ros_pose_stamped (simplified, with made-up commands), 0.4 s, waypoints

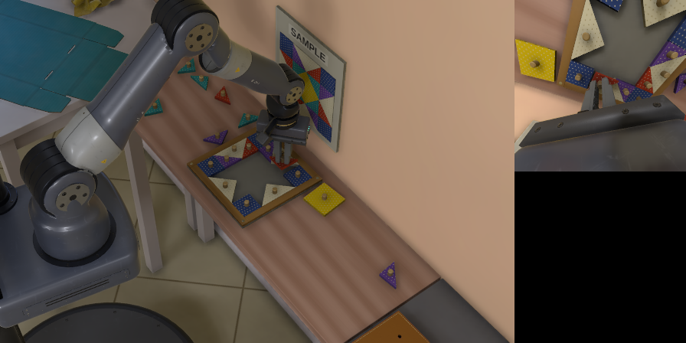R 558 70 48, 0 -1 -100, -77 64 -1, 9. Base. Camera -40 -1082 1496, 28 59 -76, 90 -43 -1
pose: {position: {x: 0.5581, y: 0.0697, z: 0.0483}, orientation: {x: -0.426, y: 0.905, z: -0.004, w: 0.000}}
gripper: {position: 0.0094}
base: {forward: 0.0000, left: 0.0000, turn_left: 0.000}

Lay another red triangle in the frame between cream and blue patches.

pose: {position: {x: 0.5588, y: 0.0694, z: 0.0312}, orientation: {x: -0.426, y: 0.905, z: 0.000, w: 0.001}}
gripper: {position: 0.0004}
